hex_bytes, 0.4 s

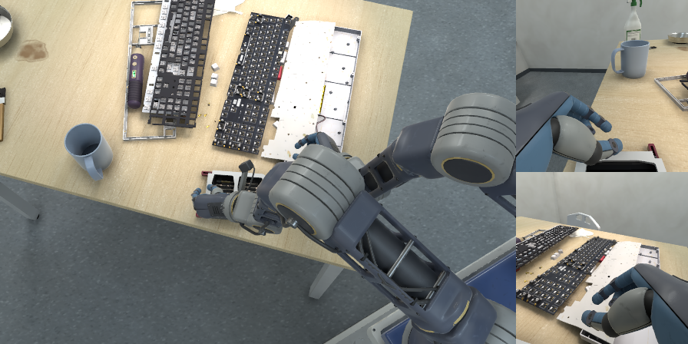R 93 1013 472, -70 69 16, 21 -1 98, 5, tips 13 26 104, 13 51 106, 5 37 62, -9 34 55. L -123 1051 390, -22 73 64, 95 0 33, 5, tips 13 -26 105, 13 -52 106, 5 -37 62, -8 -34 55. Camera 1120, 0 92 38, 100 0 0

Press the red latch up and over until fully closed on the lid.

76B538A3F8FA7D071DEF78008008008008008008008008008008008008026EC98858B7D9A97EEF800800800800800800800800800800800800
